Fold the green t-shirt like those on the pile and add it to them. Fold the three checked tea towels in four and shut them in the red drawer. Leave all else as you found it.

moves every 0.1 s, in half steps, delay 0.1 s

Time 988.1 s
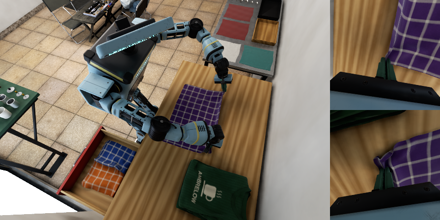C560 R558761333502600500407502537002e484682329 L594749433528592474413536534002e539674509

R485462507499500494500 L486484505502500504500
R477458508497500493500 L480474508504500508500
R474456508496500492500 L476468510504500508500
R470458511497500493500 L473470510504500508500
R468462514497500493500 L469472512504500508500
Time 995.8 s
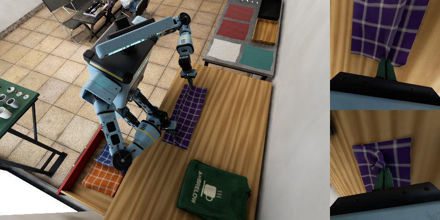C560 R503759355538592489412540525002e436706299 L536759456526594477412533534002e520683542

R499502502
hold
hold
hold
hold
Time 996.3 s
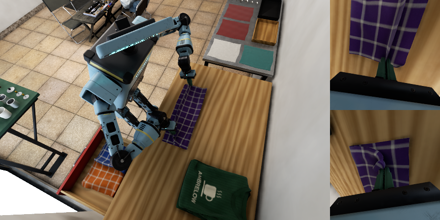C560 R503761355540591489412541525002e435708299 L536760456527593476412534534002e520684542

hold
R500500500500500500510 L500500500500500500506
R497500500500500503508 L497500500502500501500
R493498503501500506507e496508502 L496498502502500504508
R493498503e494514505 L494498501
R490500503500500503515e494512505 L493498503502500504506
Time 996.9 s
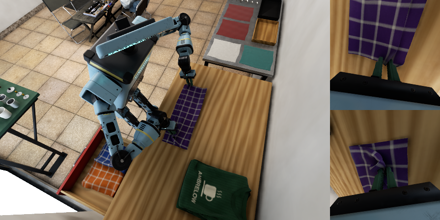C560 R502760355537592490411539525017e435709300 L535760457525594477412532535014e520683542

R490498503501500506500e498506503 L492500504504500505500
R492498504503500510508 L493498503501500506506
R490500503503500510500 L493500503503500507500
R489498505503500510500 L493500503503500507500
R484498506503500512500 L490498503503500510500
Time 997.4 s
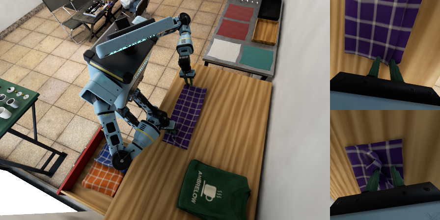C560 R499760356531595491409532526034e434710300 L533760457520596479410527535026e520683542

R477500508504500515500 L486496505505500511500
R473502510504500518500 L485496507505500514500
R475502511504500518503 L486496505505500514503
R476500510504500515500 L489494505505500511500
R476498510504500515500 L488492503505500511504
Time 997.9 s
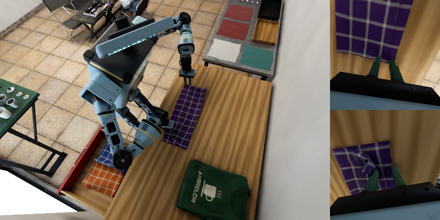C560 R493760359517598495405517526037e436710301 L530759459510598483408515536029e521682542

R474498508504500515500 L489492505505500511500
R477494508504500515505 L492488504503500510505
R486472505502500511500e515486496 L496472502501500508500
R500446500501500506503e522474494 L501454498503500507505
R504434498 L504446498
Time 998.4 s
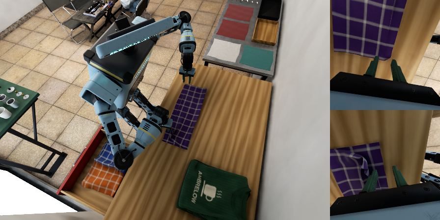C560 R487755361505600498404505527045e438709301 L528753460501599486407506536040e521680542

R504438498500500503500 L504448498502502504500
R503462500 L500468500
hold
R500500500
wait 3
R530502497501496498483
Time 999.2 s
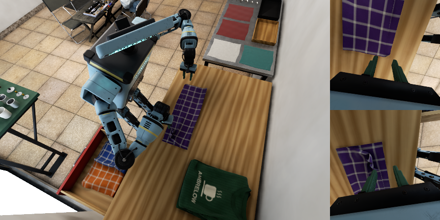C560 R488745360503600499404504527045e442705300 L528745459499599487407504537040e521676542

R556504494500492497465
R566504494500492497500
R565504492500492497480
R550512492500490497500
R535520493500488497494
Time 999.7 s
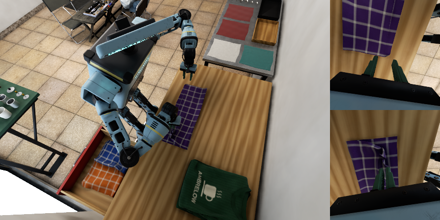C560 R502746359505600499402505521006e448705303 L528745459499599487407504537040e521676542

R529524494500488497500e508498503
R526526494500490497500
R516528494500492497500
R501534496500492500500
R495536496500492500500
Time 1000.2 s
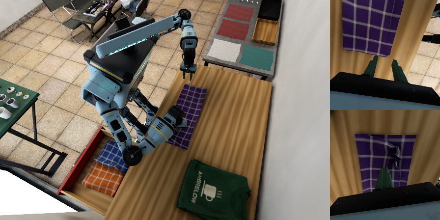C560 R509752357507600499401507511000e450705305 L528745459499599487407504537040e521676542

R492534497500494500500
R486522495500496500500
R476508492500496500500
R471504492
R471504492500498503500
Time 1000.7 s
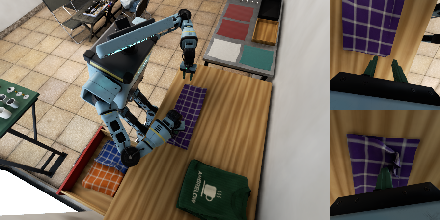C560 R506759356507600500400507505000e446708303 L528745459499599487407504537040e521676542

R471504492500496503500
R471504492
R471502489499498502500
R472502487499496502500
R473502486
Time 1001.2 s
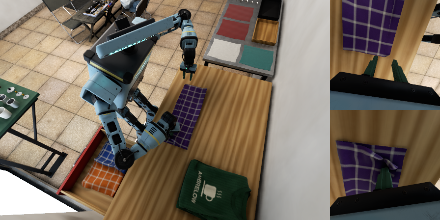C560 R498760353505600500400505503000e439707300 L528745459499599487407504537040e521676542

R473502486502498501500
R472502487500498503500
R472502487500496503500
R474500488500496503500
R475498490499496504500
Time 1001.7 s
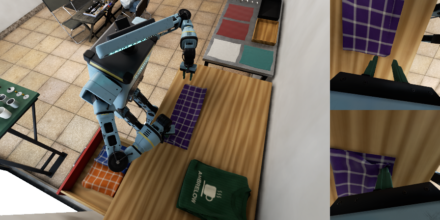C560 R490761350504600500400504499000e432705297 L528745459499599487407504537040e521676542

R476498492499496504500
R476494492501494506510e488484489
R486476502500486503509 Le502492497
R499456514500478500510
R505448521500476500500
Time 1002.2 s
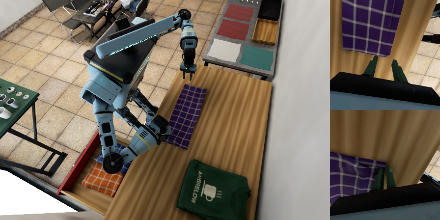C560 R484758348501600500400501492008e429702294 L528745459499599487407504537040e522676542

R505450521499476502511
R510458524499472502500
R517468527500468500509
R520472527500466500500
R518474526500468500500
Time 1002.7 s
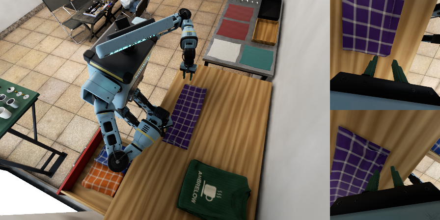C560 R487746354501600500406500466035e437699296 L528745459499599488407504537040e522675542

R511484515500482500500
hold
R500500500
R500500500500500500500
L502496497500500500505
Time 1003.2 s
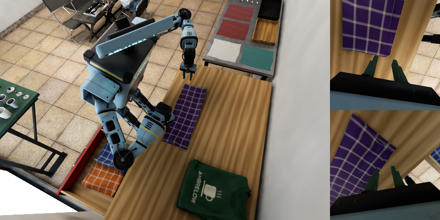C560 R489742358500600500412500453035e443698298 L528745459499599487407504537040e522675542

L512482487
L523466475500500497505
L525460472
L527458470498500496505
L527458470
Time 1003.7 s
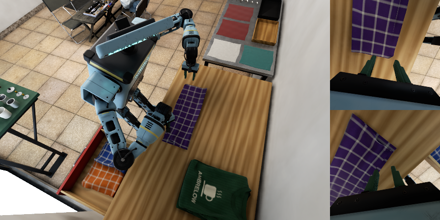C560 R489742358500600500412500453035e443698298 L532738455500599487407505537050e525673538

L524462473
L514478483498500499500
hold
hold
hold
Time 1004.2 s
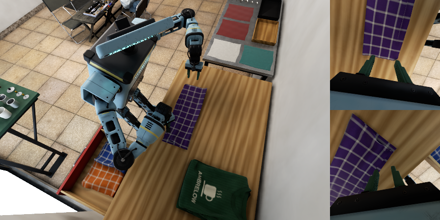C560 R489742358500600500412500453035e443698298 L537731449502599486407507537055e528671534

L500500500
L498500496499500502500
L494498488496502505500
L488498479493504507500e505496494
L482498470489506509500e506494492
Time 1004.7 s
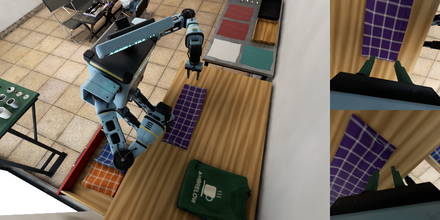C560 R489742358500600500412500453035e443698298 L536731447499599484408506538055e528671533

L478494462485508511500e506498492
R500500500 L474490454481510516500e508502486
L470486446477510518500e509502484
L467482439474510518500e510502483
L465476433470510521500e510502483
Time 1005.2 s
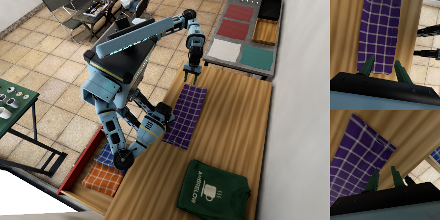C560 R489742358500600500412500453035e443699298 L529728435484593468411500545055e530670530

L465468425466508523500e511502481
L469460421464506523500e512504479
L472450416459504522500e512504477
L478440415456500523500e512504474
L487434412455494524500e512504474
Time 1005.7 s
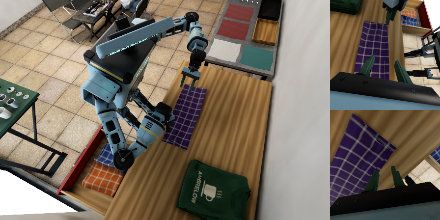C560 R489742358500600500412500453035e443699298 L520717413464572441414498550055e534671523

L498428410454488523500e512506469
L511422409455484522500e513506468
L524424412455478522500e513508465
L540426418459472520500e511506464
L555432424464466519500e510506465
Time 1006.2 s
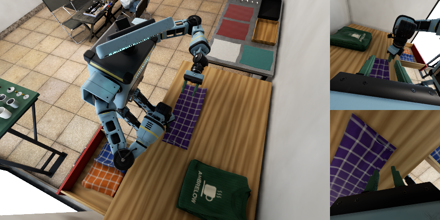C560 R489742358500600500412500453035e443699298 L523697389464533413407498538055e537672514

L570442430467460518500e510508463
L583456436473454517500
L591472445483450517500
L597488454490446517500e509506457
L599508465500446517500e508508459
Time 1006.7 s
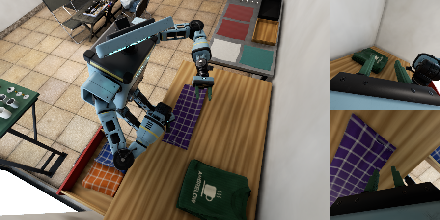C560 R489742358500600500412500453035e443698298 L544685371500507400401487499055e540673503

L595532477511448515500e506508457
L585548488518448516500e503506458
L574566497526450519500e502508457
L560578509533456519500e502508457
L545588520539460521500e502506460
